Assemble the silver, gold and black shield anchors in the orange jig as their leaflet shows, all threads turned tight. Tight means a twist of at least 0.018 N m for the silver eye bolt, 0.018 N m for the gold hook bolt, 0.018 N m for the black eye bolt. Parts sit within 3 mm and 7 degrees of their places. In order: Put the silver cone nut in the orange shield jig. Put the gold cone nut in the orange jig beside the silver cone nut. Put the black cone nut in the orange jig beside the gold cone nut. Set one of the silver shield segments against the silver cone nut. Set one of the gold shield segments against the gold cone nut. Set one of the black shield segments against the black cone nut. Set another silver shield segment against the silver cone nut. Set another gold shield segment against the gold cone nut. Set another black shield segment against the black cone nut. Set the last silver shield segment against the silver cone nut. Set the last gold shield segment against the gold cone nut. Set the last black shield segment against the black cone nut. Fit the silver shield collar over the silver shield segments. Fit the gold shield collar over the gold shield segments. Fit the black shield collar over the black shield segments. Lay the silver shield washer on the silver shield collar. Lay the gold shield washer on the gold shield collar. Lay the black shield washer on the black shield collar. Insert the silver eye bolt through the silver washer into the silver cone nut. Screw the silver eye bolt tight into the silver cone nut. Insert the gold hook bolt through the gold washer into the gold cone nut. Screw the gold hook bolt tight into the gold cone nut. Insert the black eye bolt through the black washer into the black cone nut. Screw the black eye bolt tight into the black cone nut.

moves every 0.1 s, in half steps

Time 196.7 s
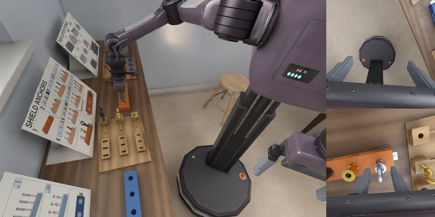C548 R459661412500600500511500401040e522558434 L574588279500600500408500539110e641476293

R504496503500450500500
R502494500500406500500e480468497
R502496500500386500500
R502498500500382502500
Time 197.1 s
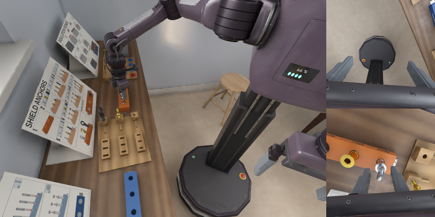C548 R459660412500600500564500423040e519552433 L574588279500600500408500539110e641476293

R504498501500382500500e473460490
R504498501500382500500
R502498500500382500500e472464485
R502498500500382500500
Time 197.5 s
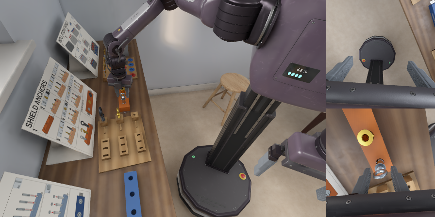C548 R460661412500600500600500503040e514543431 L574588279500600500408500539110e641476293

R500496500500382502500
R502496502500382502500e475464480
R504498501500382500500
R502498500500382500500e474476476
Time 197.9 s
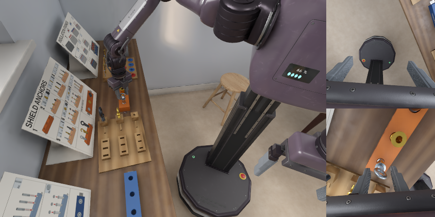C548 R459660412500600500560500580040e508534427 L574588279500600500408500539110e641476293

R502498500500382500500
R502498500500390500500
R504500501500432500500
Re496504497
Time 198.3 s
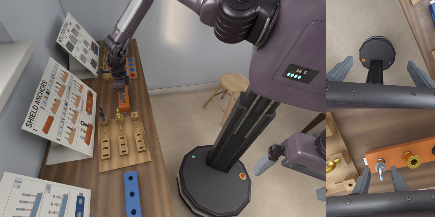C548 R459660412500600500490500600040e504530422 L574588279500600500408500539110e641476293

hold
hold
hold
hold
R502496500500500500460
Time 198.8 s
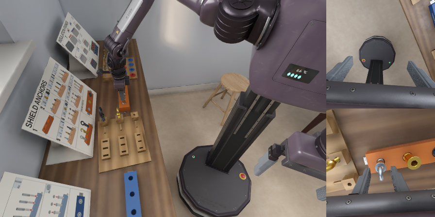C548 R459661412500600500489500599040e504530423 L574588279500600500408500539110e641476293

hold
R504498503
hold
hold
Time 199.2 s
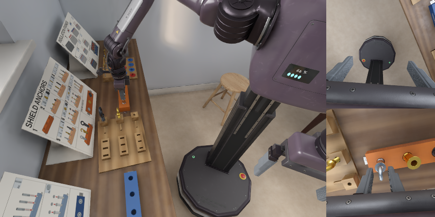C548 R459660412500600500489500599022e505530423 L574588279500600500408500539110e641476293

hold
hold
hold
R502502500500526502500
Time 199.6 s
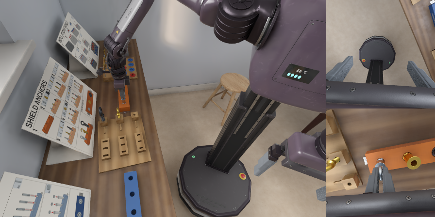C548 R459660412500600500489500599007e505530423 L574588279500600500408500539110e641476293

R502506500500574502500
R502508502500606500500e515532519
R502510502500618500500
R502510502500620500500
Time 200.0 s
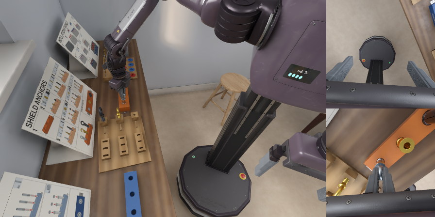C548 R460660412500600500556500583007e508535427 L574588279500600500408500539110e641476293

R502510502500620500500e519538519
R502510502500620500500e521546520
R502510502500618500500e526544516
R504510503500618500500e524544514
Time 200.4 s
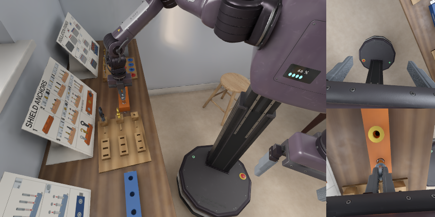C548 R459660412500600500600500509007e513543431 L574588279500600500408500539110e640476293

R504510503500620500500e524548512
R504510503500620500500
R504510503500620500500
R504508503500620500500
